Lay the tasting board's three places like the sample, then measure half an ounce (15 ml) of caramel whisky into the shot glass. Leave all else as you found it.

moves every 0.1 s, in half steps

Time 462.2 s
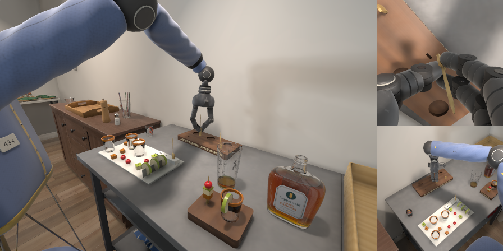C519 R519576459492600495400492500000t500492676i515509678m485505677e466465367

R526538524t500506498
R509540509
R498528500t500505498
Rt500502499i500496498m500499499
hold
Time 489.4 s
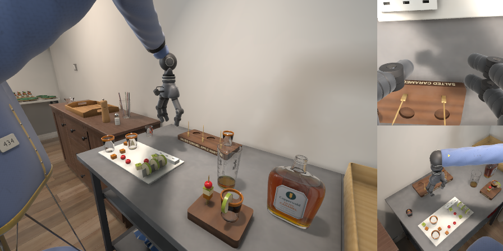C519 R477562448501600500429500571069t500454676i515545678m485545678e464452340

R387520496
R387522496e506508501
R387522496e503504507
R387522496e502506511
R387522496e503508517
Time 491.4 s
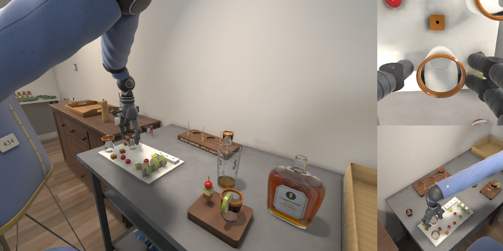C519 R432585446500600500429500571069t500454676i515545678m485545678e468460350

hold
Rt500504500i500496500m500496500
Rt500505500i500495500m500495500
Rt500505500i500495500m500495500
R498498502t500505500i500495500m500495500
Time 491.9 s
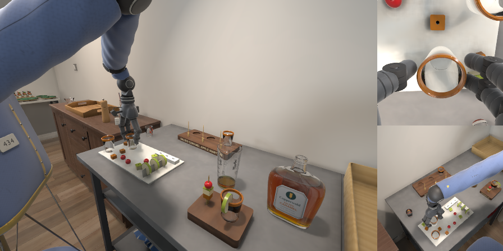C519 R432585446500600500429500571060t500458677i515540678m485540678e468460350

Rt500505500i500495500m500495500
Rt500505500i500495500m500495500
Rt500505500i500495500m500495500
Rt500505500i500495500m500495500
Rt500505500i500495500m500495500
Rt500499500i500499500m500499500
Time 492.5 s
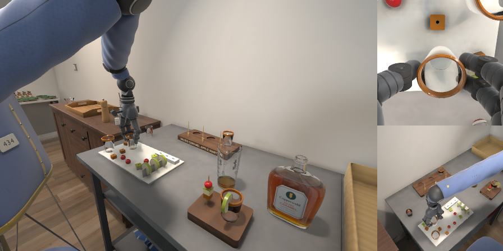C519 R432585446500600500429500571047t500464677i515533678m485534678e468460350

Rt500504499i500497499m500497499
Rt500509497i500493498m500494498
Rt500514497i500491498m500491498
hold
Rt500512497i500491498m500491498
hold
Rm500490498
R498494502
R504470503
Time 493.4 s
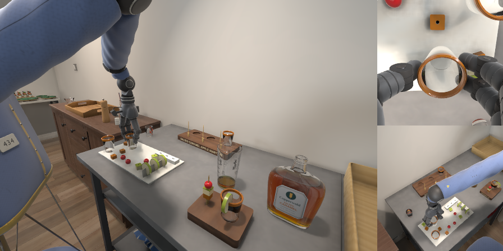C519 R432584446500600500429500571044t500467676i515532678m485533678e468460350

R514446504
R541436513
R568442519
R589448524e488482488
R599450528e485480494
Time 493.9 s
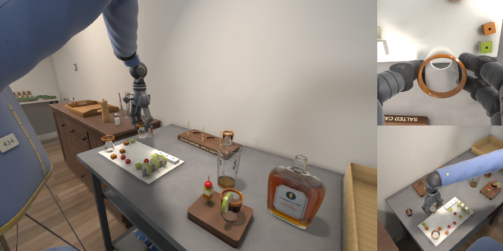C519 R448570450499600500429499571044t500467676i515532678m485533678e466454345

R599450528e486484500
R597450526e489488506
R599454526e490488515
R599458528e488492522
R603464528500500498500e489496531
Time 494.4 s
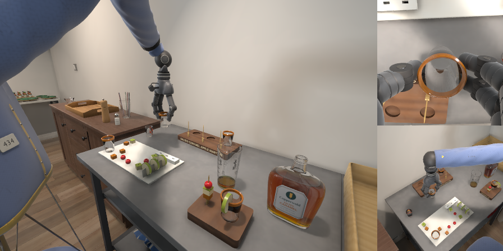C519 R475558457498600500429499571044t500467676i515532678m485533678e462450347

R603468527e490502537
R605474527e493506545
R607482529e494512554
R607492529e496520562
R607500529500500498500e497528568
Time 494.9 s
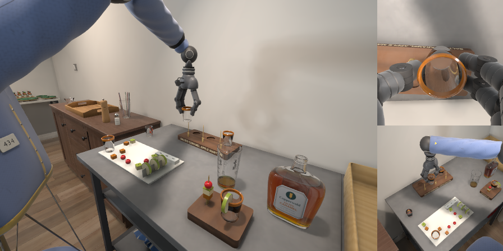C519 R504554463498600500429498571044t500467676i515532678m485533678e460452359

R607510529e500538575
R605520529e504548578
R597540526e510560575
R583560523e516570567
R564572518e520570550
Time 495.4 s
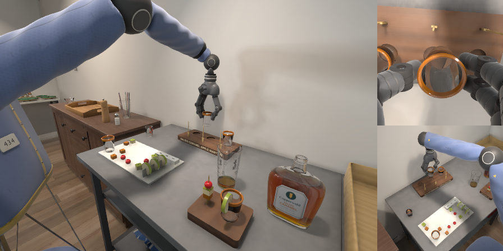C519 R529563470497600501429498571044t500467676i515532678m485533678e461464378

R543574513e523564532
R521566507e522550512
R506558503
R498532502
R496510501
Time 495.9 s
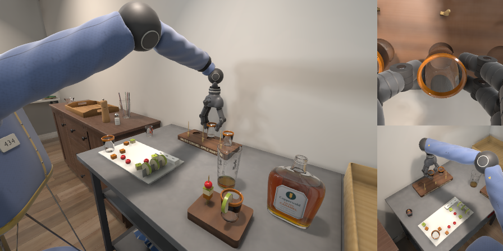C519 R534577471498600501429498571044t500467676i515532678m485533678e466475381

hold
hold
R498506502
R498514502502500500500
R496518501
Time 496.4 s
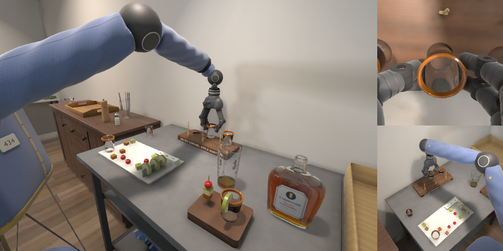C519 R534580471499600501429498571044t500467676i515532678m485533678e467476380

R496514499
R496512501
R498512502t500508498i500493498m500493498
Rt500503499i500498499m500498499
Rt500499500i500501500m500501500
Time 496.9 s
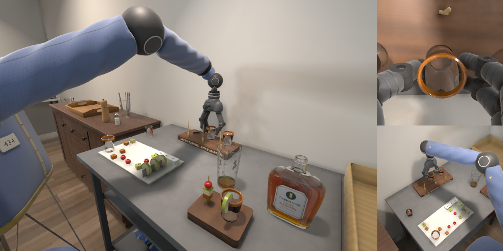C519 R534583471499600502429498571045t500466676i515533678m485534678e468478379

Rt500498500i500502500m500502500
Rt500497500i500503500m500503500
Rt500496500i500504500m500504500
Rt500491500i500509500m500509500
Rm500507500
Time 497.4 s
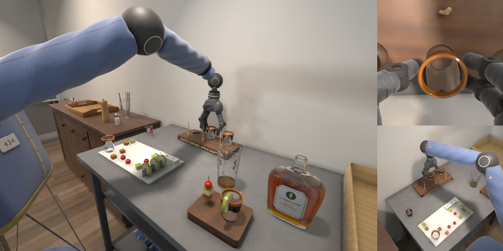C519 R534583471499600502429498571059t500459676i515540678m485541678e468478379

hold
Ri500502500
hold
hold
R496472499
R494448499t500498500i500502500m500502500
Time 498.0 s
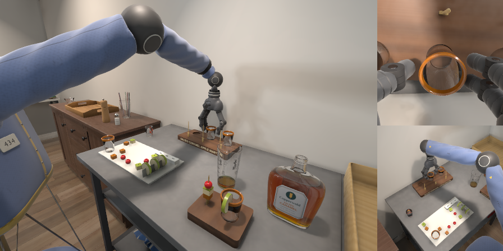C519 R534580471499600502429498571066t500455676i515543678m485543678e468477379

R485434494
R468442483
R445460467
R420482453e508458424
R407494447
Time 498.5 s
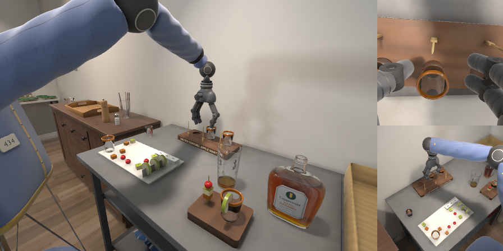C519 R521570463499600502429498571069t500454676i515545678m485545678e466465367

R401496448
R398498453498500502500
R397500461e505482442
R394500469e502484452
R391500473e503490458
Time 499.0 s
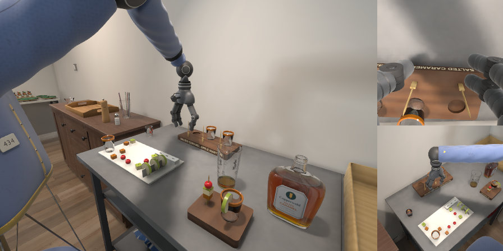C519 R495570452500600501429499571069t500454676i515545678m485545678e468458347

R390502477e501494466
R391500483
R391500485
R389502484498500502500e500496488
R389504484e497494493
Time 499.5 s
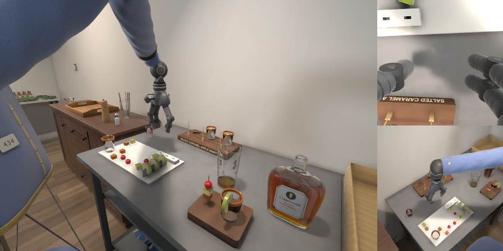C519 R466570447500600501429500571069t500454676i515545678m485545678e467455340

R389502484e497494495
R391502485500500502500e498498498
R391502485e497498504
R389502484e496498510
R389500486e496496514
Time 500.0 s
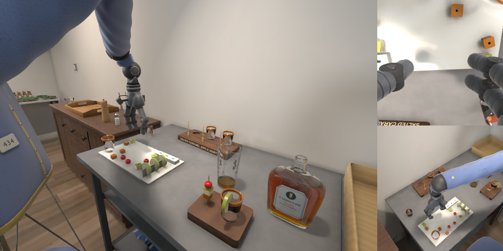C519 R438571443501600501429500571069t500454676i515545678m485545678e465453340

R389500486e493496519
R391502485498500502500e492496523
R391502485e489496529
R399502488e489496529
R420502491
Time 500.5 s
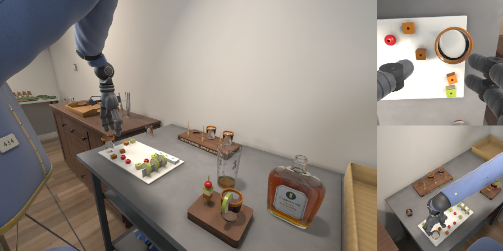C519 R411572439501600500429501571069t500454676i515545678m485545678e461450347

R444502493
R472500498
hold
R496498501
hold
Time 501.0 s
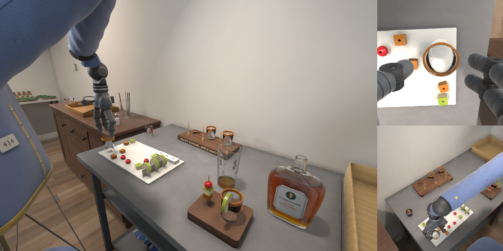C519 R407572438500600500429500571069t500454676i515545678m485545678e461450349

R498502502
R498522502
R496544499
R496550499
R496542501e513522518
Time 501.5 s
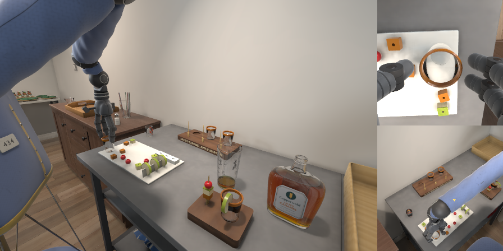C519 R406580438500600500429500571069t500454676i515545678m485545678e463454353

R498532502
R498524500
R496512499
hold
hold
Rt500504500i500496500m500496500
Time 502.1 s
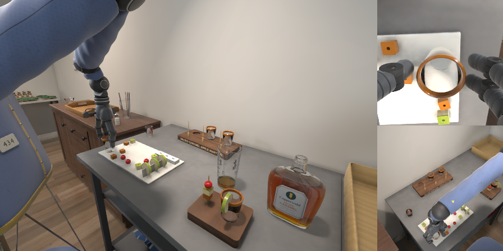C519 R406585438500600500429500571069t500454676i515545678m485545678e465457355

Rt500505500i500495500m500495500
Rt500505500i500495500m500495500
Rt500505500i500495500m500495500
Rt500505500i500495500m500495500
Rt500505500i500495500m500495500
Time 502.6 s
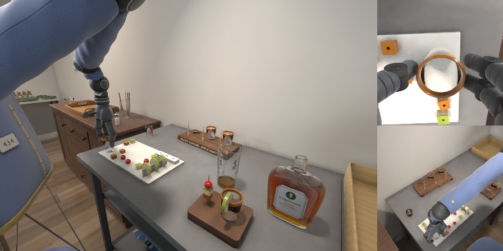C519 R406585438500600500429500571055t500461676i515538678m485538678e465457355

Rt500505500i500495500m500495500
Rt500505500i500495500m500495500
Rt500505500i500495500m500495500
Rt500499500i500495500m500500501
Rt500503499i500498499m500498499
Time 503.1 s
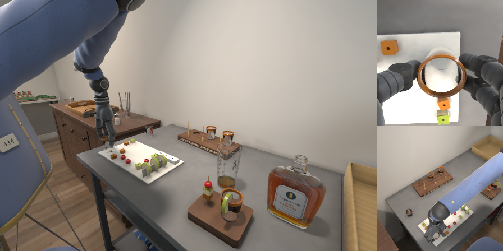C519 R406585438500600500429500571046t500465677i515533678m485534678e465457355

Rt500508498i500495499m500494499
Rt500513497i500493498m500491498
Ri500492498
R498498502t500512497i500491498m500491498
Ri500490498m500490498
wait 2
R503474505
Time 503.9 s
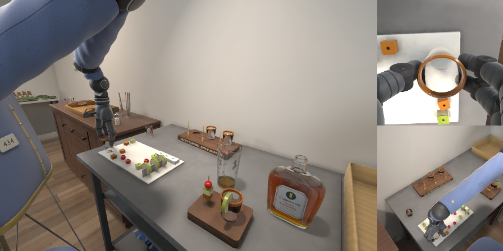C519 R406585438500600500429500571043t500467676i515532678m485533678e465457355

R513450510
R538446526e490476474
R564458543e495486483
R582468556e499496494
R588474559e500500502
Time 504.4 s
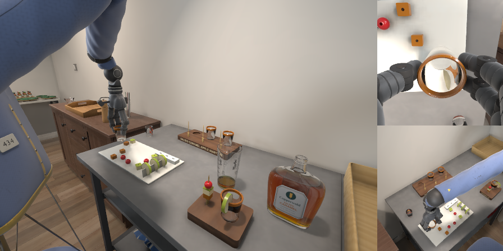C519 R421573448499600500429500571043t500467676i515532678m485533678e463453351

R590476559e497498508
R590476559e496500514
R590474559e495500519
R588476559e492500525
R588476559502500498500e491500531
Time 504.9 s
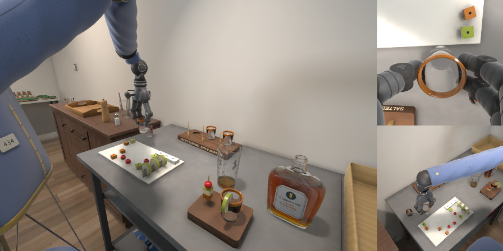C519 R445568462499600500429499571043t500467676i515532678m485533678e461452356

R588476559e488502535
R590476559e487502543
R590478559e484504550
R592478559e483506554
R592480555e483512558
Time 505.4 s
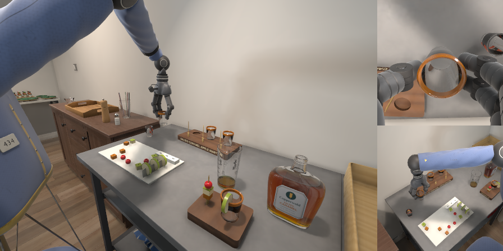C519 R470562477498600500429498571043t500467676i515532678m485533678e457453367

R593486551e487518559
R598494546e488524561
R599506540e492530562
R602514532e496538562
R603522525e501546559
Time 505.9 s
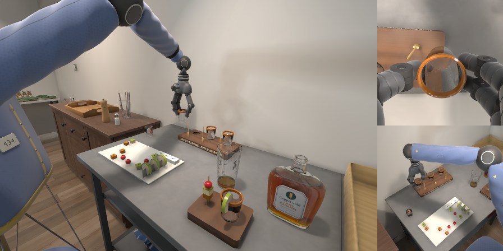C519 R497563487498600500429498571043t500467676i515532678m485533678e454459382

R600530518e504552553
R583540511e509556548
R565546508500500498500e510554538
R538550506
R514548504
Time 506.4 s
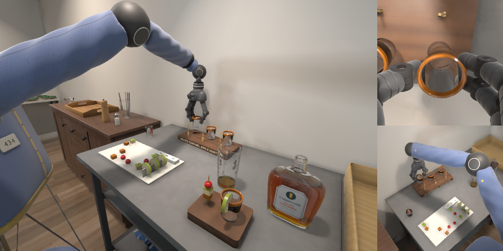C519 R515574490498600500429498571043t500467676i515532678m485533678e456471393

R498532502
hold
R496498499
hold
R498500500
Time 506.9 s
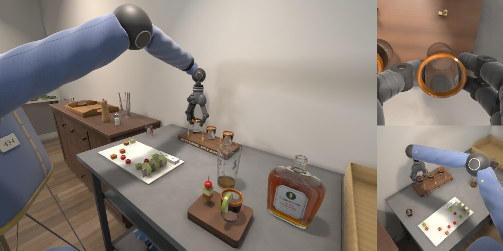C519 R515577490499600501429499571043t500467676i515532678m485533678e458473392

R498506500
R498512498
R498514498
R498514500
R498512500
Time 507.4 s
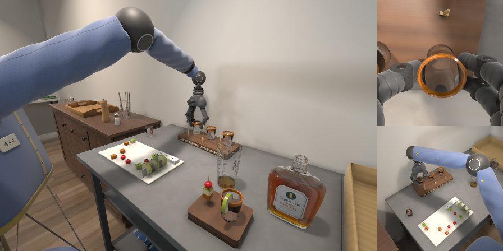C519 R515581490499600501429499571043t500467676i515532678m485533678e459475392

R498512500t500509498i500493499m500493499
R498506500t500503499i500498499m500498499
Rt500499500i500501500m500501500
Rt500498500i500502500m500502500
Rt500497500i500503500m500503500
Rt500496500i500504500m500504500
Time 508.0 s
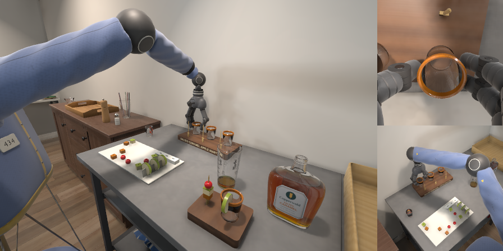C519 R515583490499600501429499571049t500464676i515535678m485536678e460476392

Rt500490500i500509500m500509500
Rt500492500m500507500
hold
hold
hold
hold
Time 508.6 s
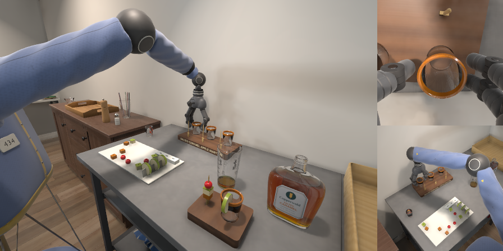C519 R515583490499600501429499571065t500455676i515543678m485543678e460476392

R496472499
R496446497t500504500i500496500m500496500
R489432490500496500500t500512500i500488500m500488500
R479444478500490498500t500512500i500488500m500488500
R464468456500478498500t500512500i500488500m500488500
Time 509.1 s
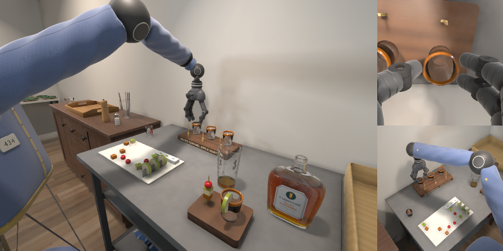C519 R512571487500600501426499567044t500466677i515533678m485533678e457469388

R451490438500466498500t500512500i500488500m500488500e513450421
R445500428501462496500t500512500i500488500m500488500e512450413
R441504426501462496500t500502499i500498499m500498499e512456413
R439506426500460498500t500506498i500495498m500495498
R441504426500460498500t500501500i500499500m500499500
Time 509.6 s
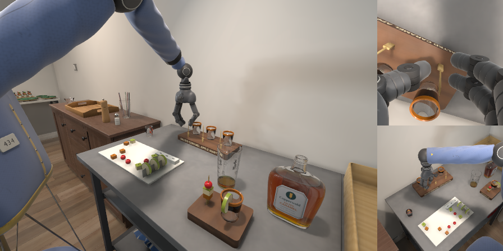C519 R498572468503600502407502537022t500478675i515522677m485522677e460455365

R441506426498462498500t500506499i500495499m500495499
R443506426498462498500t500508498i500493499m500493499
R445506424498462498500t500510497i500492498m500492498e495470428
R448502421501460496500t500497501i500502501m500502501e492470426
R450502419501460496500t500500501i500500501m500500501e492474424
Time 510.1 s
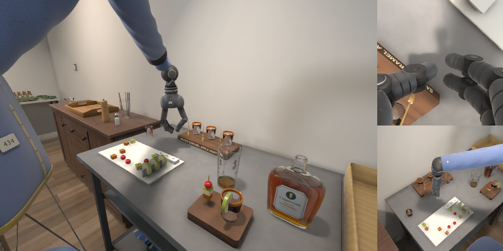C519 R484574447507600504400506503010t500484674i515517677m485516677e459446344

R454502420498462498500t500494503i500503502m500503502e494478424
R458502418498462498500e492480426
R461502417498462498500e490482421
R465500415498462498500e489484417
R465498413498460498500e487486415
